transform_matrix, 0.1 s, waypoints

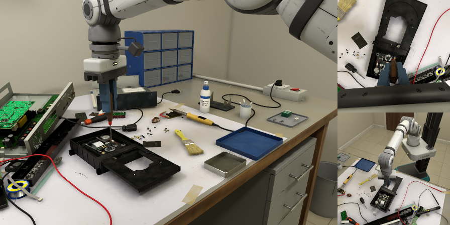R 531 535 157, 0 -1 -100, -94 35 0, 15. Camera -95 372 363, 94 2 -33, 3 -100 1
matrix: -0.352 -0.936 -0.002 0.531 -0.936 0.352 -0.007 0.535 0.007 0.000 -1.000 0.157; gripper: 0.015

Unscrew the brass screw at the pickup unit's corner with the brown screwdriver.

matrix: -0.342 -0.940 0.002 0.539 -0.940 0.342 0.003 0.556 -0.004 -0.001 -1.000 0.147; gripper: 0.006
